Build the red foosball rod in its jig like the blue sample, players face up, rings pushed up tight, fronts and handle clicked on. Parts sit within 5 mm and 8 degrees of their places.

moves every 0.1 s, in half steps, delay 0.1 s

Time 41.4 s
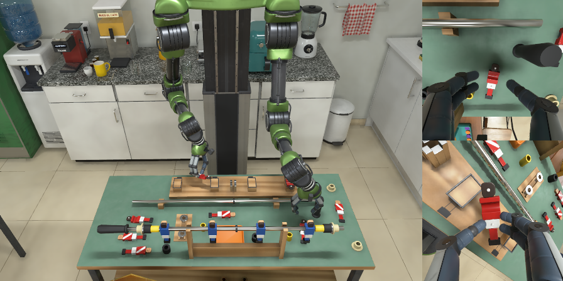C540 R478772520494587452441458431022t500480645i512521646m488518646e444715617 L588773463500600503599500489047t500533645i512468646m488468647e568721550

R500436503e500444500 L500436503e500444500
R500440503e500444500 L500440503e500444500
R500452503e500444500 L500452503e500444500
hold
hold
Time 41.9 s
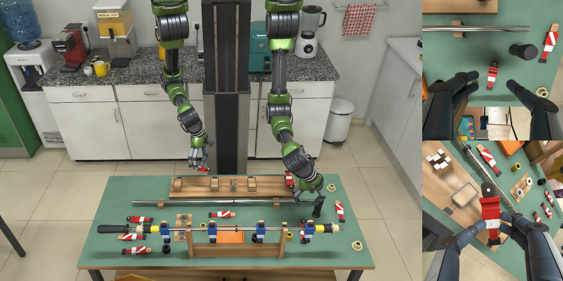C540 R478761520494587452441458431022t500480645i512521646m488518646e444704617 L588761463500600502599500489047t500533645i512468646m488468647e568710550

hold
hold
R489506499506514501500 L499512493498502501500
R473516495516530500500 L498530481498506501500
R453526486525552496500 L497554464498510501500
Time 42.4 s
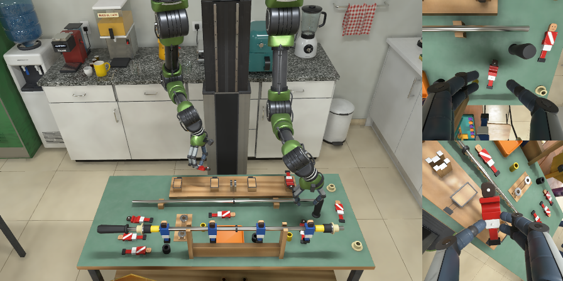C540 R477760520492588453439459432022t500480645i512521646m488518646e445702617 L587761462500600502599500489047t500533645i512468646m488468647e568708550

R436530480532568492500 L495574448497512500500
R420534482536578484500 L495590445496512501500
R410538489537582479500t500511497i500488497m500490497 L495596448496512501500
R408546503536584472500 L496586465496510501500
R414550514534580468500 L496568482
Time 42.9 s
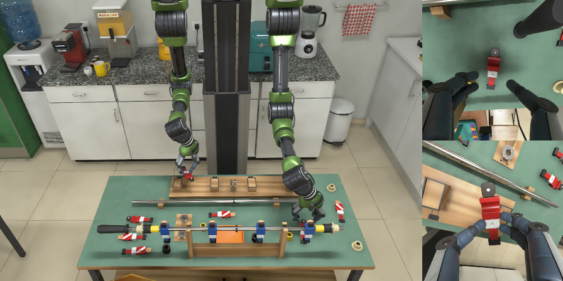C540 R462767517485597482409479464022t500480645i512521647m488518646e457706608 L587778452500600501598501481047t500533645i512468646m488468647e568705541

R437548517528568471500t500510497i500491497m500493497 L498542494
R457540513521552475500t500512496i500490497m500492497
R479526509t500513496
R491512505508514494500t500509497i500493497m500495498
hold
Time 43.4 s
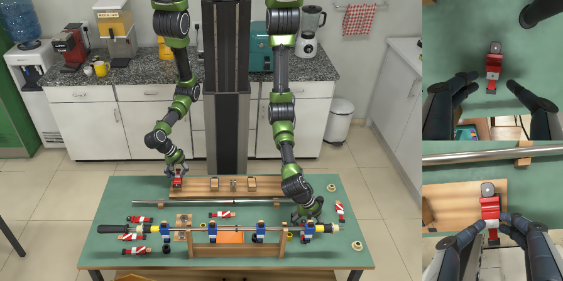C540 R451776520500600503400500501022t500480645i512520647m488517646e465709598 L586785450500600500598500479047t500533645i512468646m488468647e568703537

R501498502500502500500
R501498502t500508498m500494498
hold
R500504503497500500500
R498514504493502498500
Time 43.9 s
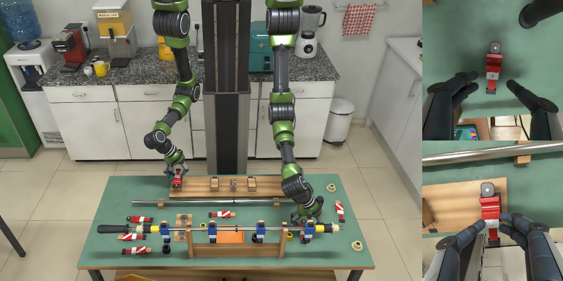C540 R451776520500600503400500502023t500479646i512520646m488518646e465709598 L587785450500600500598500479047t500533645i512468646m488468647e568703537

R497520505492502496500
R498520504
R500514503
R500508503
hold
